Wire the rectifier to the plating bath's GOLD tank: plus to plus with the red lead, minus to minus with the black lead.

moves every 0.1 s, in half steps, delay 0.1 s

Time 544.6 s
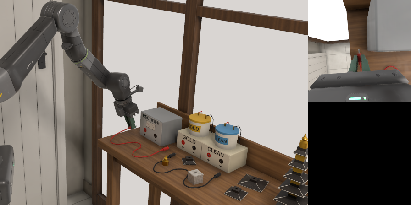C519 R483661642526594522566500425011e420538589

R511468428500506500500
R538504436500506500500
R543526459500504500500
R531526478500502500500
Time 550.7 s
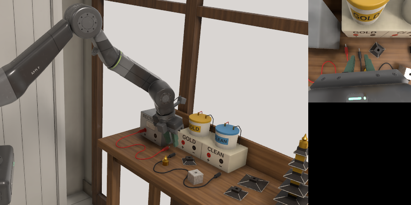C519 R526657592523594525574500433028e446539560

hold
hold
R500514500
R500532503500498500500
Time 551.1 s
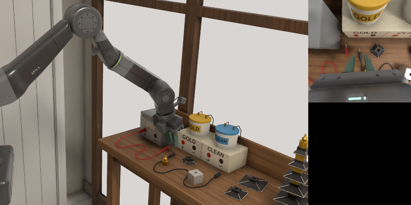C519 R526659593523594525574500433028e446540560

R500544503
R500546500500498500500
R500538500
R498528499
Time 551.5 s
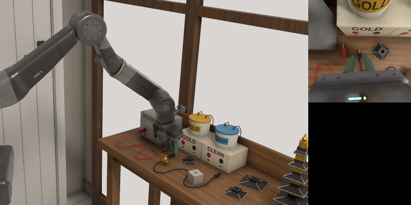C519 R527668593522594526575500434028e450546562

R498512499
hold
hold
R498498499500500500472
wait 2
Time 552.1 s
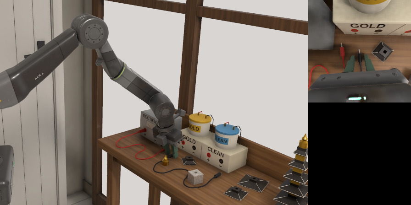C519 R527670593522594526575500434028e451547563

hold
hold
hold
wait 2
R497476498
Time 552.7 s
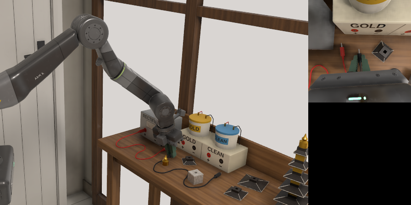C519 R527670593522594526575500434011e451547563

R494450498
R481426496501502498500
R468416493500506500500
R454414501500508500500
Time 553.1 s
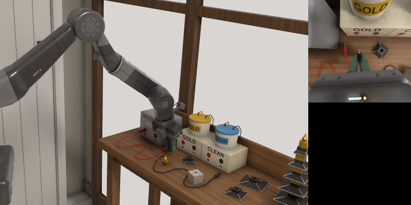C519 R524658593523594526574500433013e444536560

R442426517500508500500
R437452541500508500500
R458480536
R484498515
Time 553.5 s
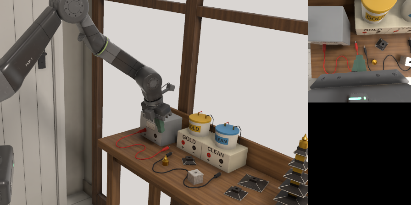C519 R512645598525594524570500429000e433527561

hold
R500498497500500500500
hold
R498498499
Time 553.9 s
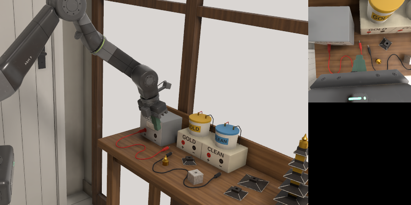C519 R512645599525594524570500428000e433527562

R498498499500500500528
R506508495500496500500
R523522490500492500500
R538538483500486500500
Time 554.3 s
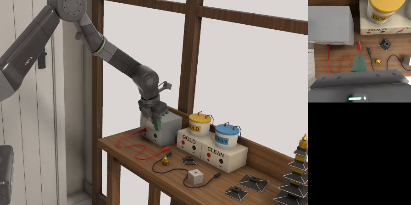C519 R514648598524594525572500430021e435529561

R548550479500482500500
R546552479500484500500
R531550485500490500500
R513548492501494498500
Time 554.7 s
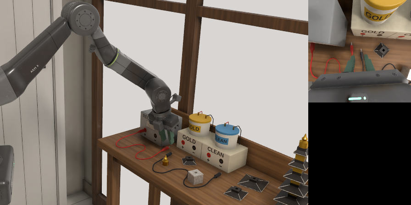C519 R523659594521594527579500439028e445539561

R502548497
R500544497500500500500
R500536500
R498522499
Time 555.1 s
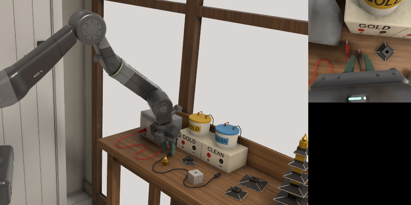C519 R524669594520594527580500440028e450546562

R498508499
hold
R498498499500500500472
hold
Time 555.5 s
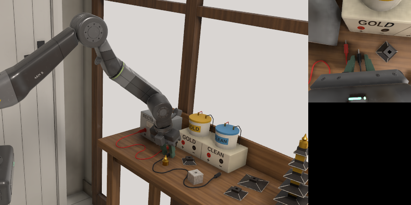C519 R524670594521594527580500440028e450547563

hold
hold
hold
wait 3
R498472499
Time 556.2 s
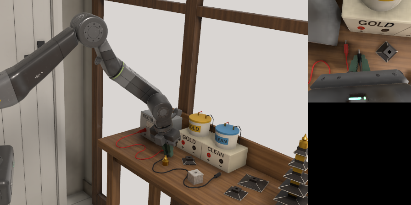C519 R524670594521594527580500440011e450547563

R497442498
R489414494500504500500
R483400492500508500500
R478392496500510500500
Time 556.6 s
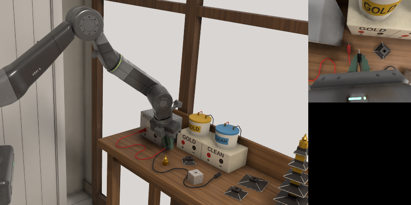C519 R523656593521594527578500438011e443535559

R472396504500510500500
R455418527500510500500
R439446552500510500500
R429476569500510500500
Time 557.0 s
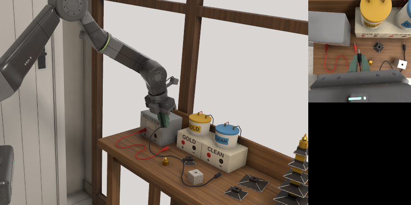C519 R515637597524594525573500432011e430523559

R431504573500510500500
R451546559500510500500
R474582538502510501500
R492598521502508501500
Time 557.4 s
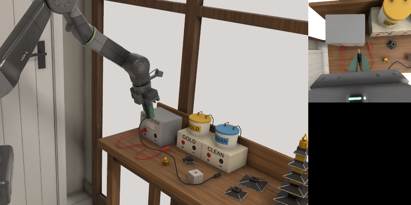C519 R502642611526594523568499426011e427526568

R498592513500508500500
R500570507501506498500
R500546503501504498500
R500526500
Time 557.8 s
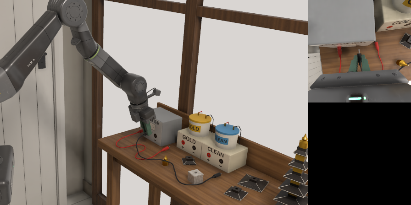C519 R502660614527594522564500423011e432536575

R500512500
hold
hold
hold
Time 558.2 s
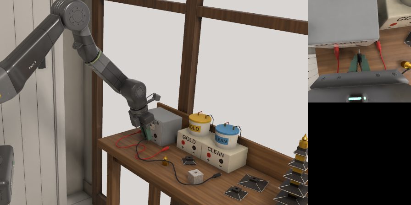C519 R502663615527594522563500423011e433537576

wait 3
R502498501500502500500
R506498505
R510498507
R511496508
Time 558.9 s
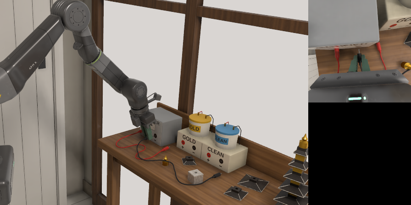C519 R504663616527594521563500422011e433538576

R511498508
R511498508
R513498510
R514498511
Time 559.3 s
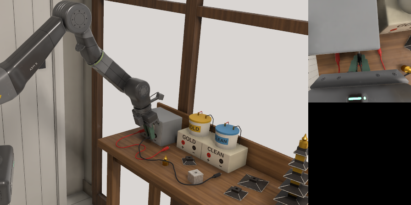C519 R506663618526594521563500422011e434540577

R514498511
R516498512
R513498510
hold
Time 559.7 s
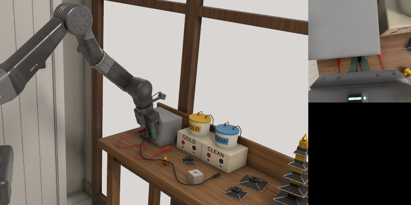C519 R507663619525595520563500422011e435541578

hold
R504498501
R498498496
R496498495
hold
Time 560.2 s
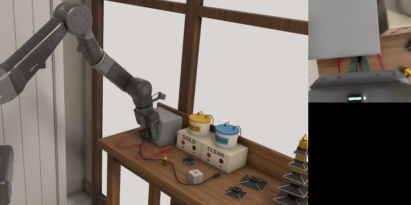C519 R507663619527594521563500422011e435540577

hold
R497496498500502500517
hold
hold
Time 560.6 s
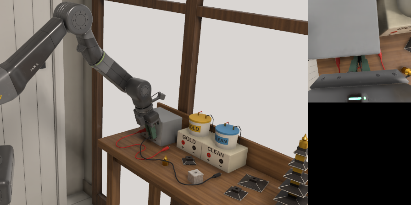C519 R507663619527594521562500422021e435540577

hold
R500498497
hold
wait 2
R486482485
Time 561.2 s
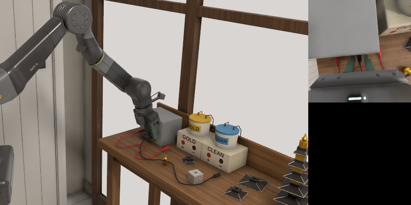C519 R507663618527594521562500422028e434540577

R480468470500498500500
R501464458500490500500
R530474453500484500500
R553490455500480500500
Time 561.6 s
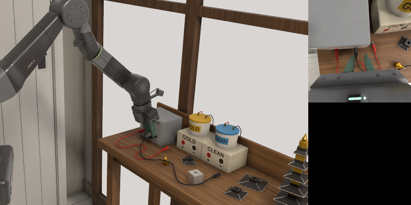C519 R508657610526594523567500426028e434534571

R561502465499478502500
R550506477499482502500
R531502485500490500500
R512498491
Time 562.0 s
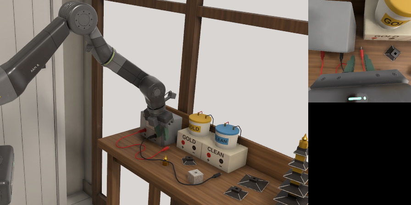C519 R519657605522594526576500435028e441539567

hold
hold
hold
hold
R500518497
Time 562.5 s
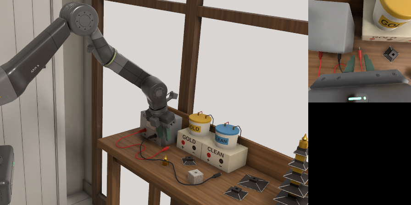C519 R519657605522594526576500435028e442539567

R498536496
R500546500503498500500
R504544505
R507536508
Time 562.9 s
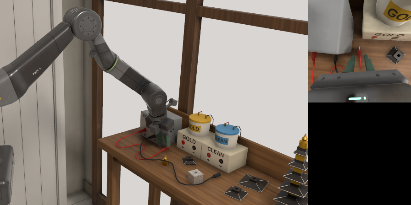C519 R520667605522594527577501436028e445545568

R507526508
R504512505
hold
hold
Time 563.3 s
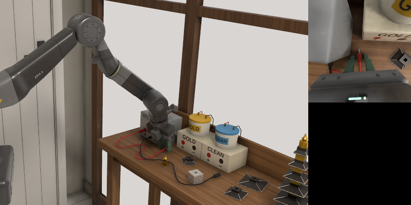C519 R521671606522594527577501436028e447548570

R498496499500500500472
hold
hold
hold
hold
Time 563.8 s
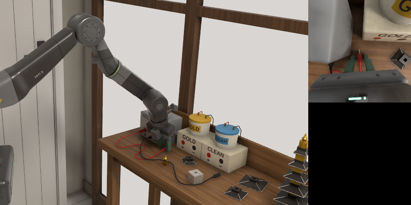C519 R521670606522594527577501436022e447548570

hold
hold
hold
R497478490
R499460484500502500500
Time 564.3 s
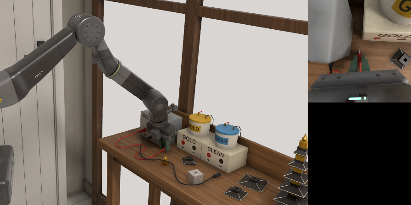C519 R520670606522594527577501436011e446546569

R520462480500510500500
R544478481498518499500
R546490485498518499500
R536494489500514500500
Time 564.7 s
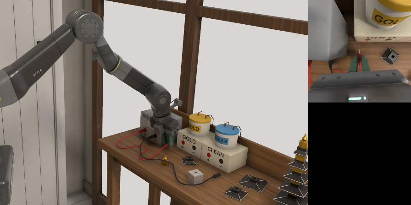C519 R527664602524594524571500429011e447546567

R520494493500508500500
R510498497
R503498500
hold
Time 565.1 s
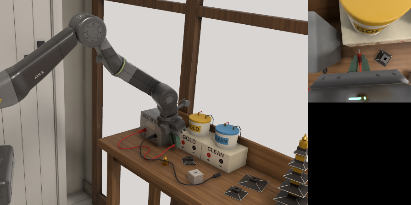C519 R531663602525594523567500426011e448547566

hold
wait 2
R503498502501502498500
R507498508
R508498509
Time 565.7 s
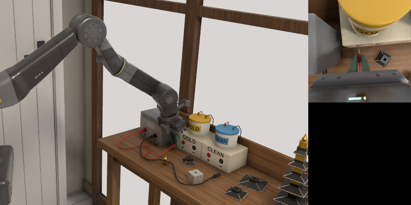C519 R532663602526594523567500425011e449548567

R510496510
R510496510
R510498510
R513498510
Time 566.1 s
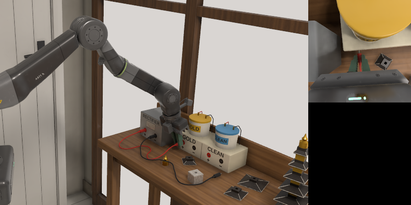C519 R534663605526594523567500425011e449550568

R514498511
R516498512
R518498513
R513498510
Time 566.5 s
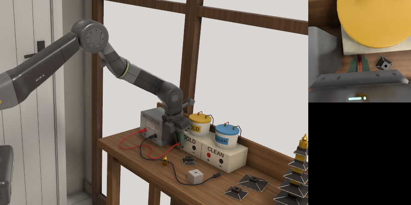C519 R535663606524595522567500426011e450553569

hold
hold
R504498501
R498498496
R496498495
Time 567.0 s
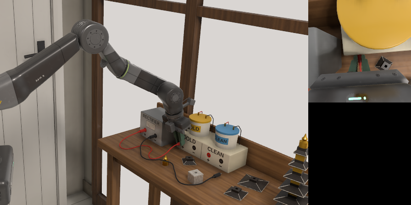C519 R535663606525594522567500426011e450552568

hold
hold
R498498496500500500517
hold
hold
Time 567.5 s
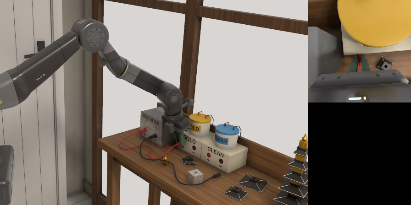C519 R535663606526594523567500426011e450551568

hold
hold
hold
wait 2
R492476491
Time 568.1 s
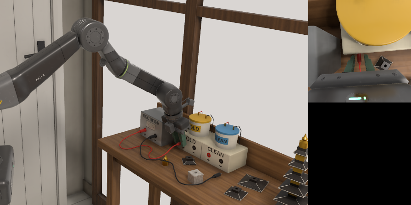C519 R535663605526594523567500425028e450551568

R490456480
R509458454500502500500
R534478431
R552490417502502501500
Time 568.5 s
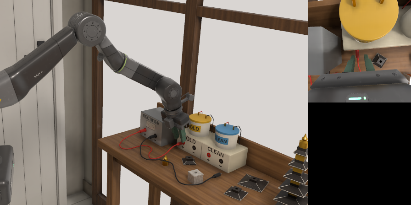C519 R536656599526594523566500425028e450546562

R556496415500504500500
R558498416
R559498417500502500500
R560500415500504500500
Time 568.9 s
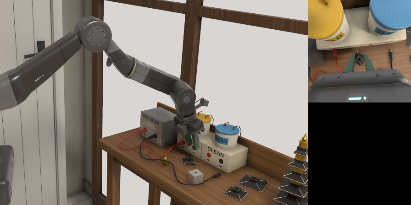C519 R549655580526594522565500424028e457551552

R558504416
R552504424500502500500
R542506437500502500500
R529506457
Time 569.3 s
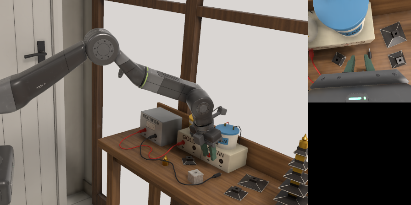C519 R562656563526594522563501422028e464559543

R516502475
R506500489
hold
hold
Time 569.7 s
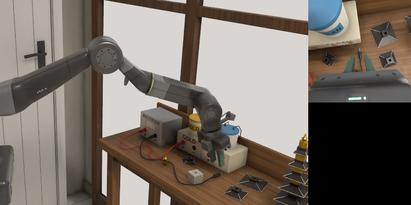C519 R565657558526594522563500422028e466561542

hold
hold
R500514500
R502532501
R502546504
